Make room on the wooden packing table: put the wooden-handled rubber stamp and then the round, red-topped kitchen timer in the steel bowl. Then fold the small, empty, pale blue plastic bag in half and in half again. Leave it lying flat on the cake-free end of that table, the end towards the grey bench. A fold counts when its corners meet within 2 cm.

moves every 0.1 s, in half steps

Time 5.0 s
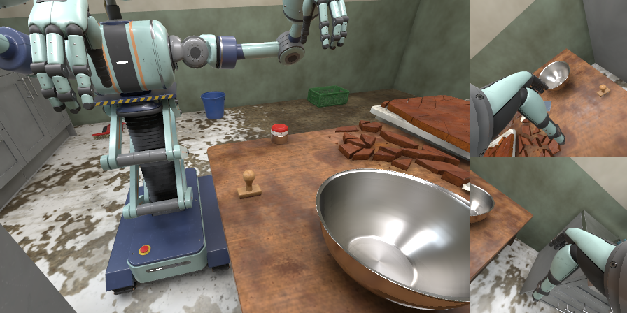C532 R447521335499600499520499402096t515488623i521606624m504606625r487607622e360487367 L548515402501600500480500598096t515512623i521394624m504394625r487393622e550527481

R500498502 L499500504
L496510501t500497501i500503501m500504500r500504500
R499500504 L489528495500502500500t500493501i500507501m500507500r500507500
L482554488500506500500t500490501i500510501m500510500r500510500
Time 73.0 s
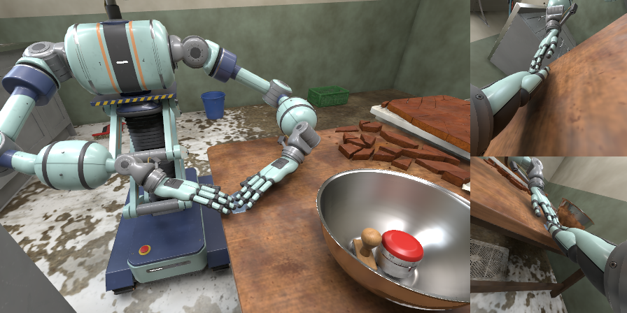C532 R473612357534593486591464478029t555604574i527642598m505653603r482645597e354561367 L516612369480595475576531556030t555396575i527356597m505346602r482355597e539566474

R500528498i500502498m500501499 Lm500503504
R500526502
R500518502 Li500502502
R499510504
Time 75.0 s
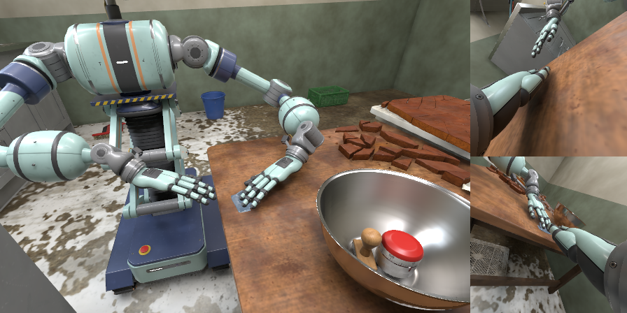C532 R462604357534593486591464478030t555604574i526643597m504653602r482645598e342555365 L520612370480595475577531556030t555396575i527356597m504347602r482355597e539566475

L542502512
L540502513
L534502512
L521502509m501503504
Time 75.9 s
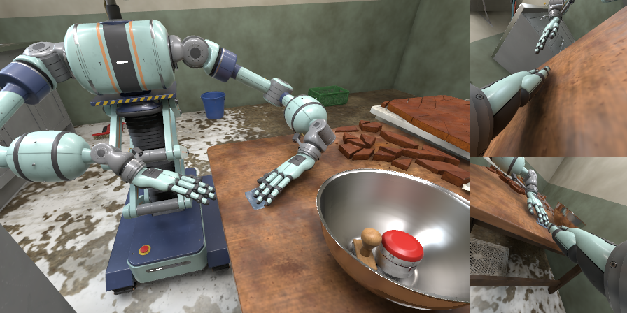C532 R462604357533593486591464478030t555604574i526643597m504653602r482645598e342555365 L528612372481595475577531557029t555396575i527357597m505347603r482355597e540565475

L500466502
R499498504 L500462502i500499499m500498498
L503462505m500497497
L513464507m500497497
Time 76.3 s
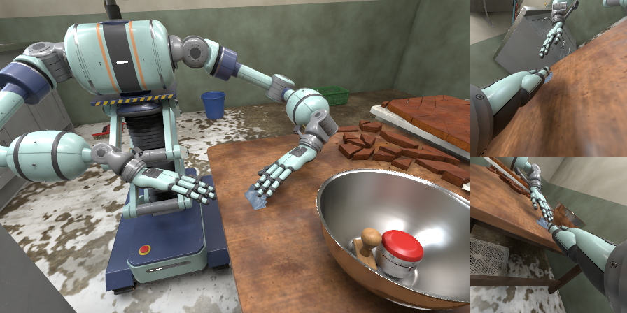C532 R462604357533593486591464478030t555604574i526643597m504653602r482645598e342555365 L528604372481595475577530557029t555396575i527357597m505348604r482355597e542561475

L532468511e507486485
L550472516
L552478516
L542484514
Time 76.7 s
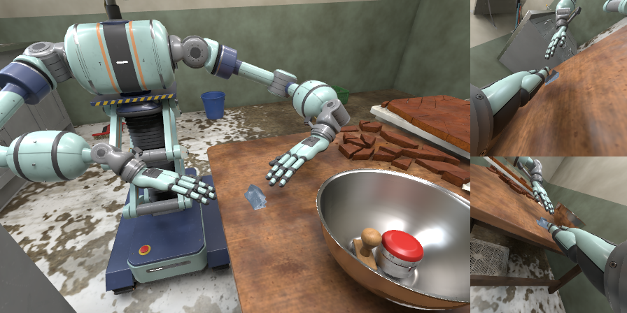C532 R462604357533593486591464478030t555604574i526643597m504653602r482645598e342555365 L537599374481595475577530557029t555396575i527357597m505347602r482355597e544557476

L522490509
L507496506
hold
hold
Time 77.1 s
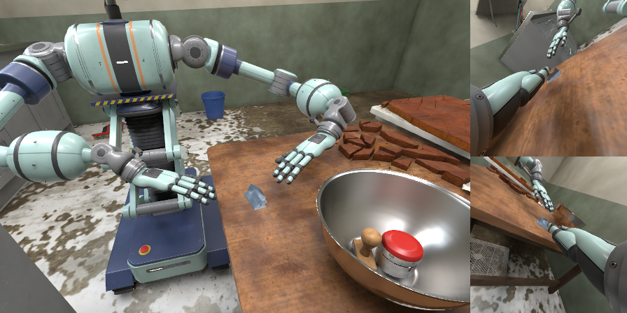C532 R462604357533593486591464478030t555604574i526643597m504653602r482645598e342555365 L540598374481595475577530557029t555396575i527357597m505347602r482355597e544556475

R516504504500496502500 L489506504
R534508506500492502500 L477514503
R548512507500490502500 L471522502
R552514508500488502500 L469524501
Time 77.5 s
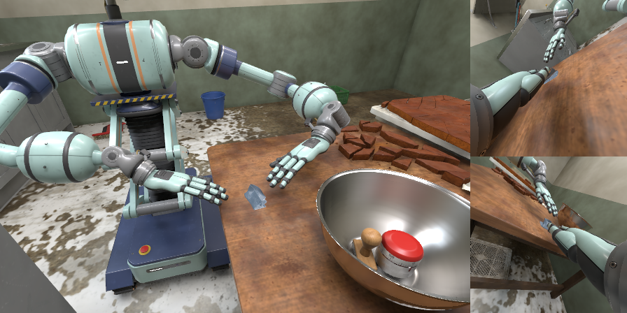C532 R469606358533594488592466484030t555604574i526643597m504653602r482645598e349554364 L536601374481595476577530557029t555396575i527357597m505347602r482355597e543558476

R552514508497488503500 L471520502
R547516509497490503500 L475516500
R533518508500494502500 L487508503
R519520506 L495502505
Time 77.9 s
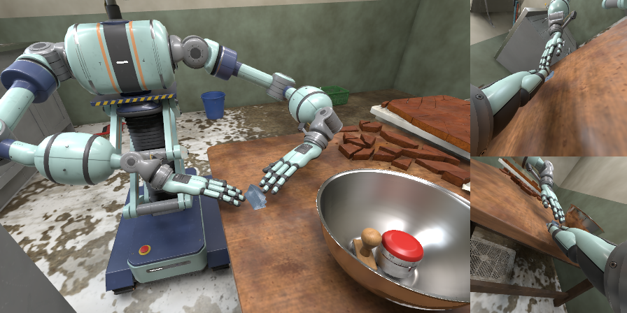C532 R478610359532594489594467490030t555604574i526643597m504653602r482645598e360551363 L532604374481595475577530557029t555396575i527357597m505347602r482355597e542560476

R511520505
R507518506 L499498504
R503510505
hold
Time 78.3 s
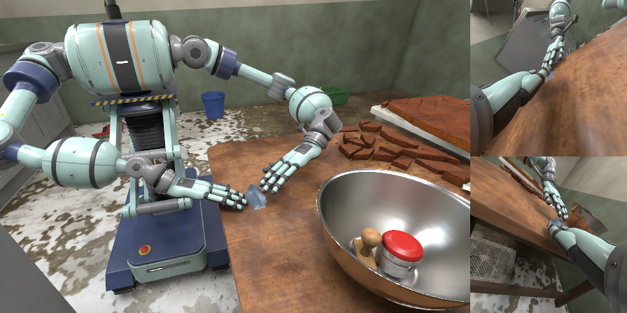C532 R480613359532594489594467490030t555604574i526643597m504653602r482645598e362554365 L532604374481595475577530557029t555396575i527357597m505347602r482355597e542560476

hold
hold
L498502500508506502500
L497504495514514503500
L497504495514514503500
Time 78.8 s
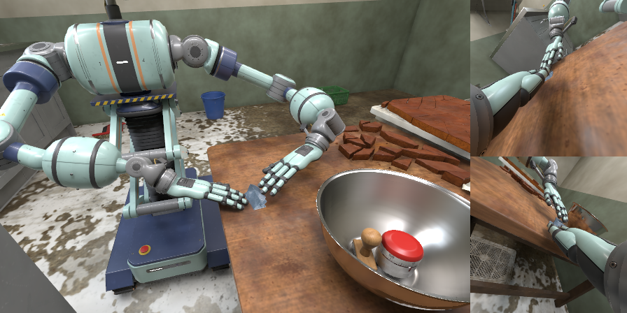C532 R480613359532594489594467490030t555604574i526643597m504653602r482645598e362554365 L531605373479596481579528554029t555396575i527357597m505347602r482355597e542561472

L497506497510510502500
L498510502
L497512503498498500500
L495510505494494499500
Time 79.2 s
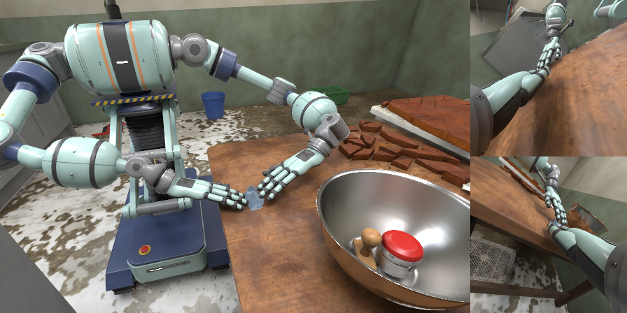C532 R480613359532594489594467490030t555604574i526643597m504653602r482645598e362554365 L531607372477596486581527552029t555396575i527357597m505347602r482355597e541563468

L494510507494494499500
L494510507492492498500
L494508507492492498500
L495506505
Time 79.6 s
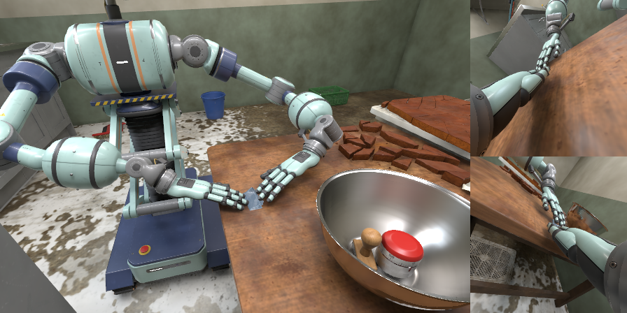C532 R480613359532594489594467490030t555604574i526643597m504653602r482645598e362554365 L530609373480596480579528555029t555396575i527357597m505347602r482355597e541563473

hold
hold
L501498504
hold
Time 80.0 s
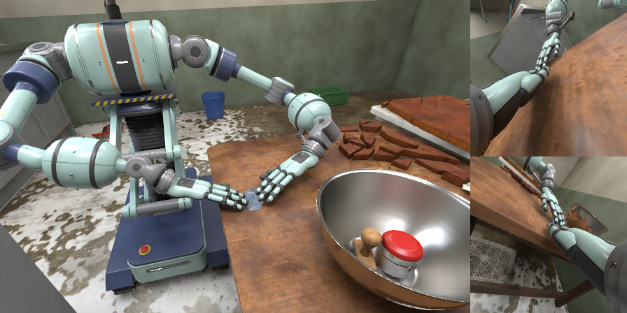C532 R480613359532594489594467490030t555604574i526643597m504653602r482645598e362554365 L529610373480596479578529555029t555396575i527357597m505347602r482355597e541563473

hold
hold
L493502505496494499500e501502496
L486502507494490499500e500500508
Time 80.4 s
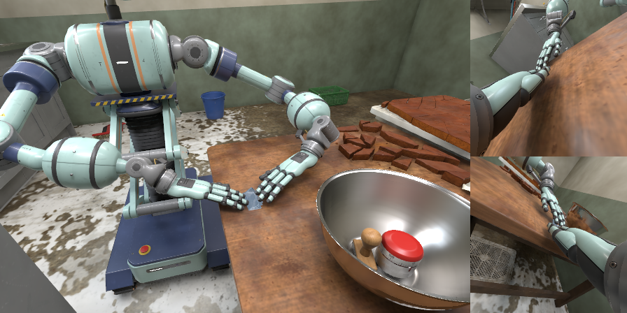C532 R480613359532594489594467490030t555604574i526643597m504653602r482645598e362554365 L529610373481595477577529557029t555396575i527357597m505347602r482355597e541563474

L486504509496490499500
L490504508496492499500
L492510506496494499500
R499498504 L494510507498496500500
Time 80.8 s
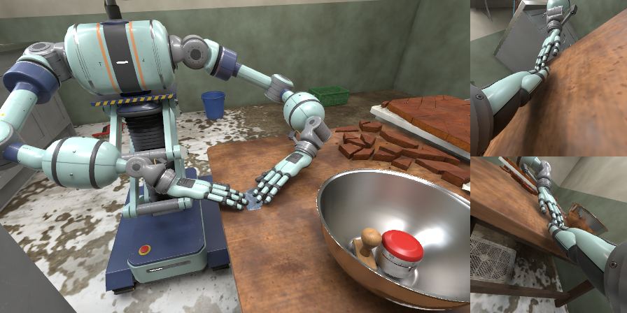C532 R480613359532594489594467490030t555604574i526643597m504653602r482645598e362554365 L527612373482595474574530560030t555396575i527357597m505347602r482355597e541562478

R499488504 L497506505
R499478506
R504480517500502500500
R510488529500506500500 Lm499501500
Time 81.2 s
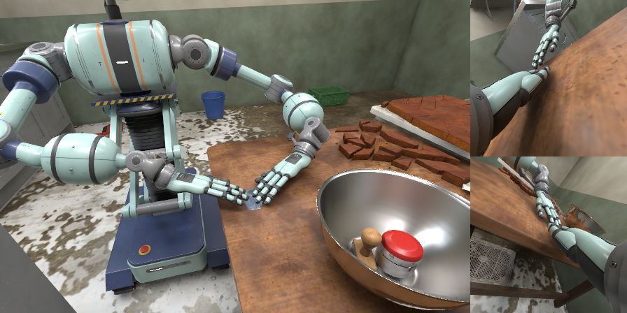C532 R480610361532594489594467489030t555604574i526643597m504653602r482645598e362553364 L526612374482595474574531560030t555396575i527356596m505346602r482355597e541563479

R509500531500508500500
R505510522
R503518513
R501520506 Lm500501501
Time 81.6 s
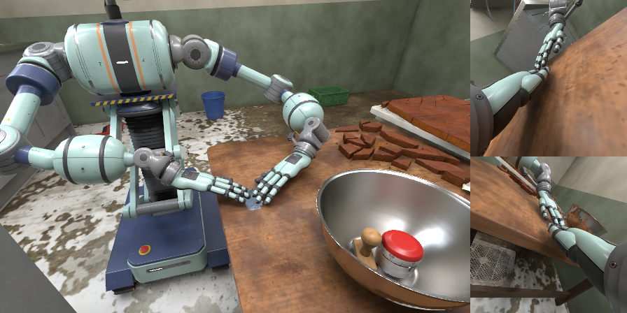C532 R482612365531594488593467486030t555604574i526643597m504653602r482645598e363559367 L526612374482595474574530560030t555396575i526356596m504347601r482355597e541563479

R499522504
R500522502 Li500501501
R500516502500502502500 Lm501500502
Ri501498503m500497503 Li501501501
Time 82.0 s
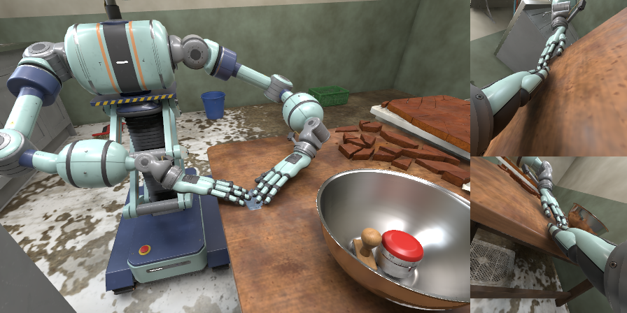C532 R482615365533594487593465485033t555604574i526646594m504656599r482645597e363562368 L526612374482595474574530561030t555396575i526356597m504346601r482355597e541563479

Ri501497504m500496504
Ri501496505m500496505
Ri500497504m500495506 Lm501500500
Ri500496504m500495506 L500496502i501501501m500501501
Ri500495505m500494506 L500482502
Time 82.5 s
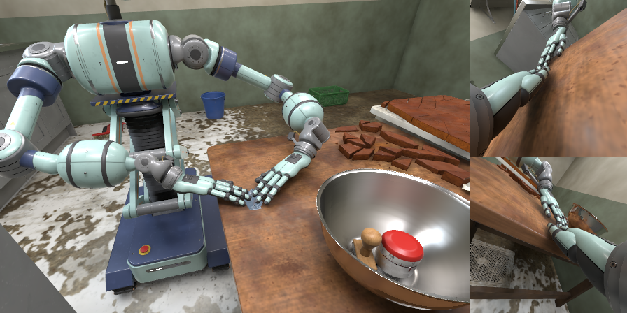C532 R482615365533593487592465485032t555604574i527645595m504655599r482645597e363562368 L526612374482595474574530561029t555396575i527357597m505347602r482355597e541563479

Ri500494505m500494507 L505472505m500501500
Ri500494506 L515472507i499500500
Rm500494507 L526480510i499499499
Ri500495506m500494507 L542492512m500499499
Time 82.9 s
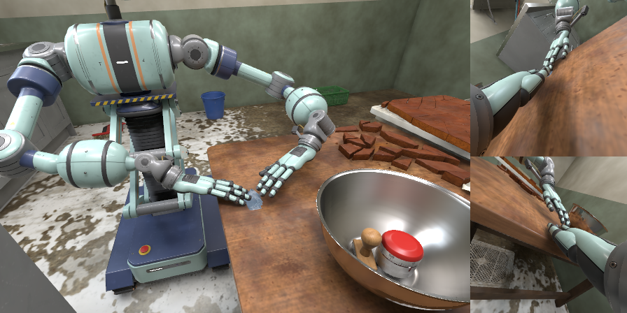C532 R482614365534593487592465485031t555604574i527644595m504655600r482645597e363562368 L530607374483595474574530560029t555396575i527357597m505347602r482355597e542560479

Rm500493507 L546506513
Ri500495506m500493508 L533518510
Ri500495506 L517520508
Ri500495506m501493508 L505514505
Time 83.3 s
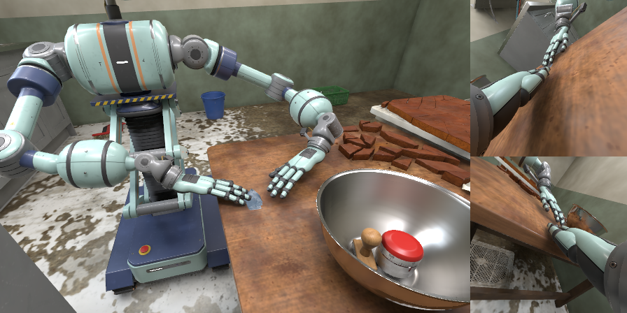C532 R482614365534593487592464486031t555604574i527644596m504654601r482645597e362562368 L537610376482595474574530560030t555396575i527356597m505346602r482355597e541561478

L501504504
hold
Ri499494506
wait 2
R496504501m501493508
R496494501
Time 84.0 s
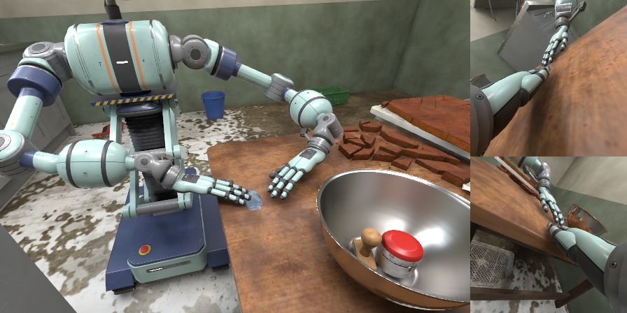C532 R482614365534593487592464485029t555604574i527643597m504653602r482645598e362562368 L537610376483595474574530560030t555396575i527356597m505346602r482355597e541562478

R496488501
R497482503i499497504m500495504
R497474503i500499502
R494470501i500502498m500499499
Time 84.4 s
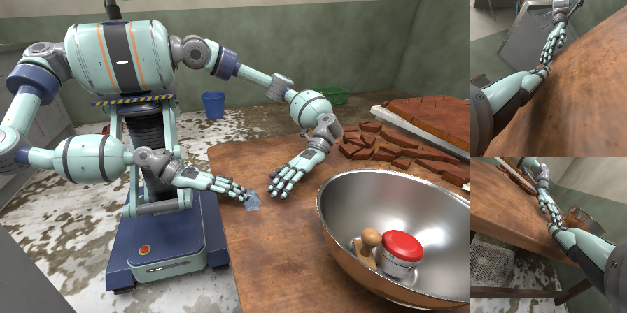C532 R481610365532594487593467485024t555604574i526639602m505647609r482645598e363558366 L537611376483595474574530560030t555396575i527356597m505346602r482355597e541562478

R481476496500498502500i500504496m500505495
R468484489i500504495m500506495
R462492485500498500500
R464496488m500502498
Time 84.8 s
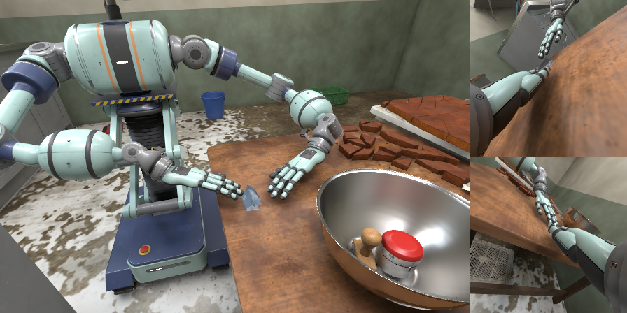C532 R476606362531594488593467486029t555604574i526643598m505653603r482645598e357554364 L537611376483595474574530560030t555396575i527356597m505346602r482355597e541561478

R477498495500498500500
hold
hold
hold
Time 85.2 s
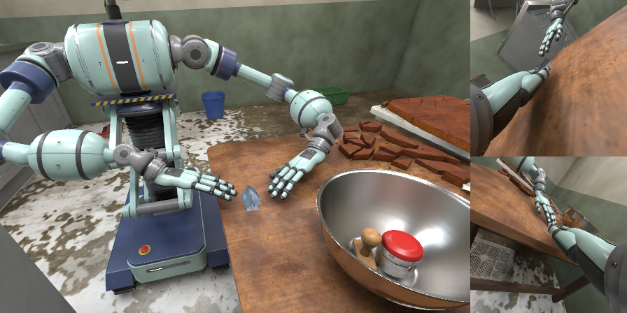C532 R473606361532594488593467487030t555604574i526643597m505653602r482645598e354553364 L537611376483595474574530560030t555396575i527356597m505346602r482355597e541561478

R500500502
R502502502
R506508501500506500500
R510516500500510500500 L497498503
R510520502500508500500 L486500497500502500500
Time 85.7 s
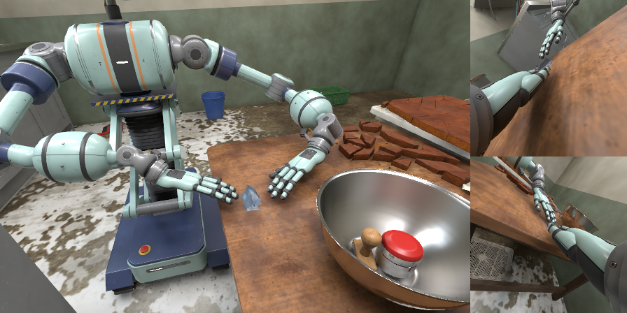C532 R474608361531594487593467483030t555604574i526643597m505653602r482645598e356556365 L537610376483595474574530560030t555396575i527356597m505346602r482355597e541561478

R508520502500506500500 L473500492500504500500
R505520503 L464500488500506500500
R503516503500502500500 L460498487500506500500
R502508502 L461500491500504500500
